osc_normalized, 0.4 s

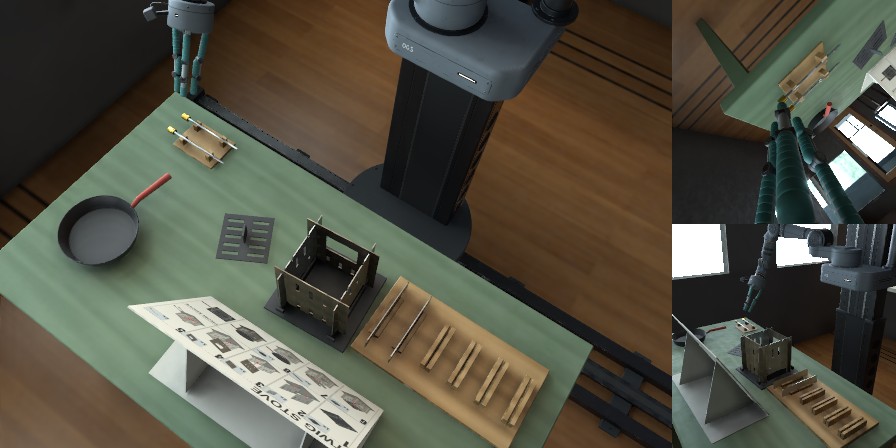R 346 -485 844, 56 19 -81, -13 98 15, 27. Base. Camera 970 341 1960, -42 -26 -87, -57 82 3

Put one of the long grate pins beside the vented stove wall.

[0.040, 0.021, -0.104, 0.008, -0.005, -0.010, 0.58, 0.000, 0.000, 0.000]
